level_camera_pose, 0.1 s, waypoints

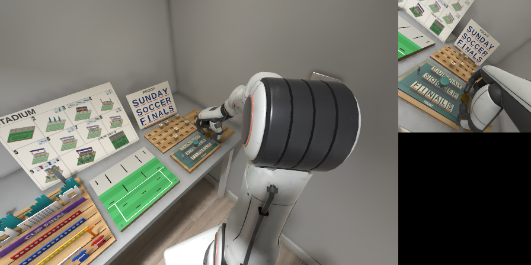R 43 595 582, 0 100 -1, -72 1 70, 17, tips 22 39 155, 27 92 157, 9 63 99, -14 58 89, -30 58 79. Camera 637, 0 70 72, 100 0 0
R511649395500600499428501570017t500500500i500500500m500500500r500500500l500500500

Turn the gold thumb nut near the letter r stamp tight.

R511649395500600500428500570015t491502500i509498500
